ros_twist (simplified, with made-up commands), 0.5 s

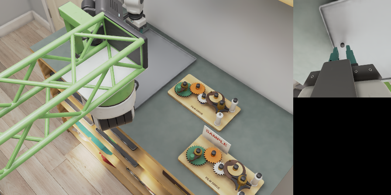R 827 427 876, 0 0 -100, -3 -100 0, 27. Base. Camera 50 -431 1916, 42 43 -80, 70 -71 -2

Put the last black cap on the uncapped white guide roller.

twist: {linear: {x: -0.002, y: -0.002, z: -0.064}, angular: {x: 0.00, y: 0.00, z: 0.00}}
gripper: {position: 0.027}
cmd_vel: {linear: {x: 0.000, y: 0.000}, angular: {z: 0.000}}
